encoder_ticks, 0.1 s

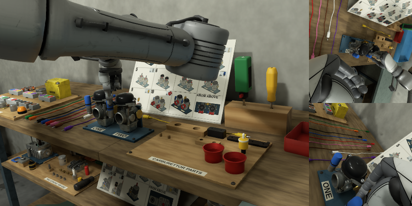R joints 67 34 -59 98 -124 66 -145, 589 55 942, -2 2 -100, 77 64 -1, 6, tips 16 34 134, 17 64 135, 7 48 67, -11 47 60. L joints 52 65 -42 52 -38 112 -128, 577 361 1159, -58 -80 18, -27 39 88, 22, tips 15 -31 134, 25 -69 136, 6 -70 135, -11 -70 131. Torso joints 729. Base. Camera -33 -636 1204, 74 60 -30, 61 -79 -8
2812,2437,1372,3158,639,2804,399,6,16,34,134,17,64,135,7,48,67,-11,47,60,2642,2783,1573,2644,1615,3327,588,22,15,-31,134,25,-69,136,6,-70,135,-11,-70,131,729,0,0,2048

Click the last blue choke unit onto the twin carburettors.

2812,2438,1372,3160,639,2805,401,0,18,56,125,21,42,125,7,49,67,-11,46,60,2640,2784,1574,2646,1616,3326,588,22,15,-32,135,25,-69,136,6,-70,135,-11,-70,131,729,0,0,2048
